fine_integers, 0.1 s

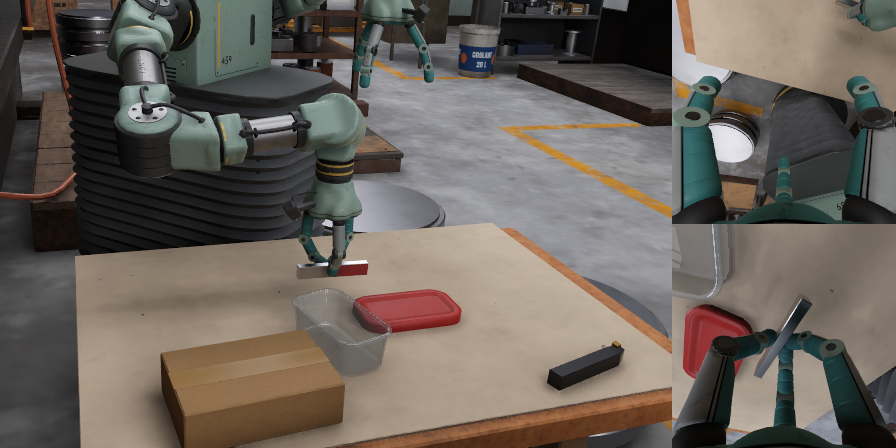R 476 -294 63, 0 0 -100, -67 74 0, 5, tips 0 -17 146, 7 5 143, -3 5 145. L 449 -56 339, 0 0 -100, 0 -100 0, 142, tips 0 82 147, 71 -41 147, -71 -41 147. Camera 954 -1299 580, -39 84 -37, 89 44 6
47645,-29434,6336,11294,-29311,-2,520,0,-1750,14584,696,479,14349,-345,473,14495,44941,-5552,33920,-31394,0,36,14210,0,8202,14656,7109,-4105,14653,-7108,-4106,14653

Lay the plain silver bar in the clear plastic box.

48885,-31231,11480,8763,-29922,-172,987,0,317,13446,-1252,-714,12873,1738,-1061,12660,44925,-5559,33926,-31407,1,17,14210,0,8202,14656,7109,-4105,14653,-7108,-4106,14653
